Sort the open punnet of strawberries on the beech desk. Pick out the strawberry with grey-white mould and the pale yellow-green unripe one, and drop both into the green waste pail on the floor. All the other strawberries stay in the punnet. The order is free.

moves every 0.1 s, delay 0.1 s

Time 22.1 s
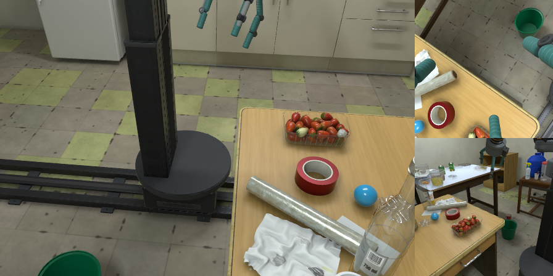C539 R506591458463580453412486545128e502484509

hold
R502500499500499501500
R507502496500494503500
R517506491499486507500
R530510486499476511500
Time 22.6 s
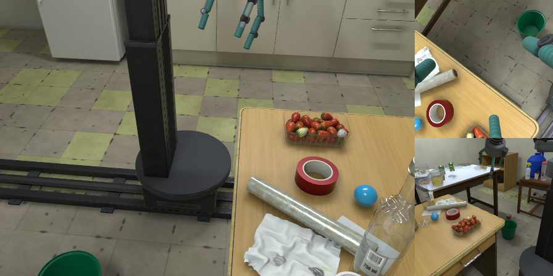C539 R508591457464579451410483540128e503485509

R545515485498467515500
R558521487498460518500
R569528494498455520500
R576534505499451522500
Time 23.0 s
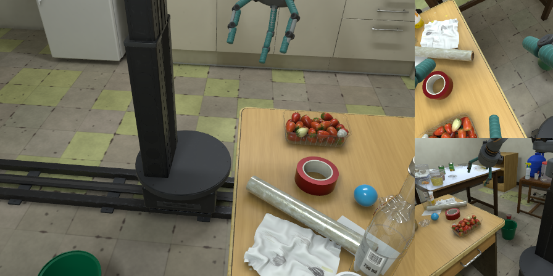C539 R528599450475571434408461492128e519492508

R578540517499450522500
R574544527499452520500
R563545535500456518500
R550541537501462516500
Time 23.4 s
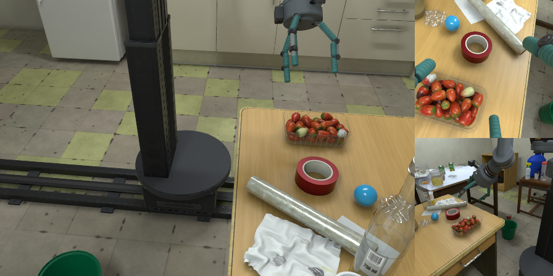C539 R560616458504567426451437440128e542508514

R536534533501469512500
R523524524501479507500
R510512513501489503500
R503504504
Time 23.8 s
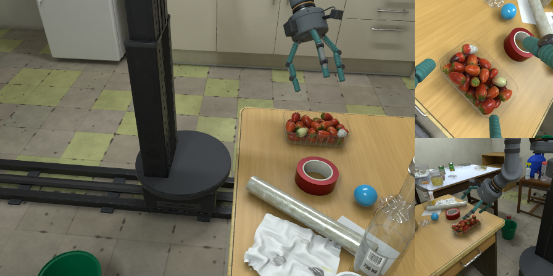C539 R574629470521569431488432428128e551519521

hold
R500500500
R500500500500500500500
R501500498501498501460
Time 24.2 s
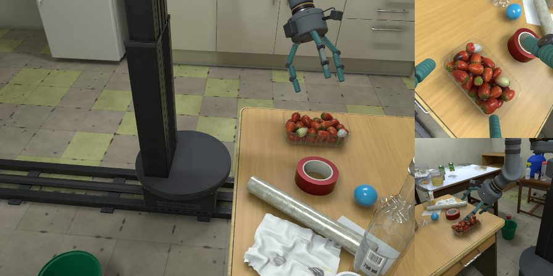C539 R574630470522570432489432427128e551520521

R503501492502495502460
R505503487504492503460
R507506483506489504460
R508507481507486504460
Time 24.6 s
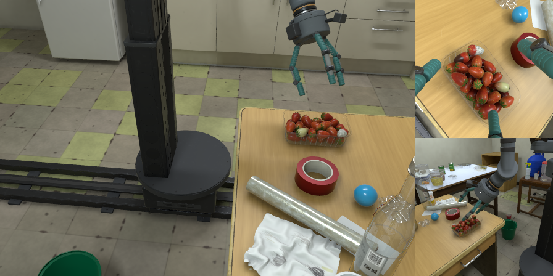C539 R576631466525573437498435424112e549518516

R508507481508484504460
R508507481508484505460
R507507483508483505460
R507508485509483505460
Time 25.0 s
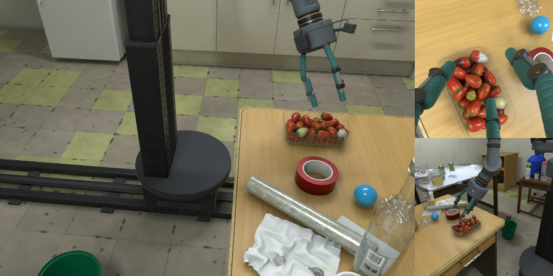C539 R579634458532582452521445419076e541517502

R506509486509484505467e479506473
R506509487508484505500e478511478
R505509490508483505500
R504509492509483505500
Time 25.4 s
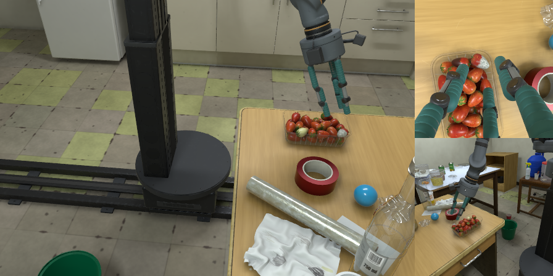C539 R582638452534589471544457421040e534519490

R504511493509483505500e490519480
R504510495508484504500e499516480
R504508498507487503500e504512483
R503508499505490502500e505510487
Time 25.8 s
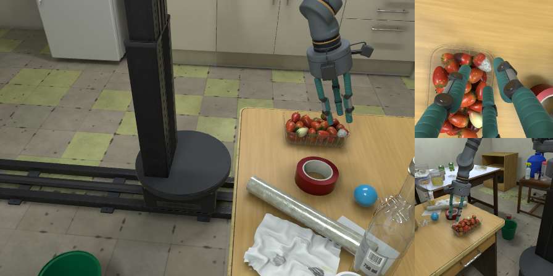C539 R583642450532594490565471430039e531526481

R502509500503494501500e504511492
R502506499501497501500e502509497
R501503500e501505500
Re500501501
